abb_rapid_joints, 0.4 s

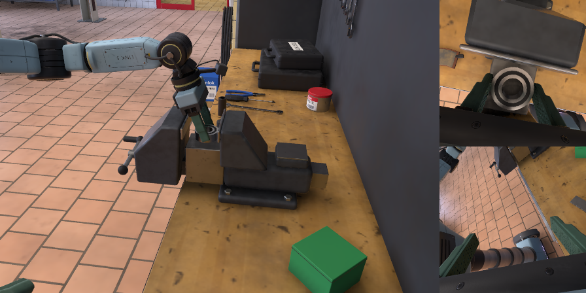R joints 68 37 -39 111 -67 87 2, 375 -72 1276, -15 75 -65, 91 -14 -38, 110. L joints 16 71 -7 88 -109 77 0, 447 569 1038, 35 0 -94, 0 -100 0, 60. Torso joints 401. Camera 572 -204 1449, -10 86 -51, 99 13 2
T_ROB_R: MoveAbsJ [68.1,37.4,-39.0,110.8,-67.4,87.5,1.8], vmax, fine, tool0;
T_ROB_R: g_MoveTo 110.0;
T_ROB_L: MoveAbsJ [15.6,70.7,-7.2,87.7,-109.3,77.5,0.1], vmax, fine, tool0;
T_ROB_L: g_MoveTo 59.7;
Set_torso [400.9];

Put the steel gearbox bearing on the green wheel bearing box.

T_ROB_R: MoveAbsJ [68.0,37.5,-39.0,110.8,-67.4,87.4,1.8], vmax, fine, tool0;
T_ROB_L: MoveAbsJ [25.0,73.5,-8.3,91.3,-106.6,86.9,3.5], vmax, fine, tool0;
T_ROB_L: g_MoveTo 49.6;
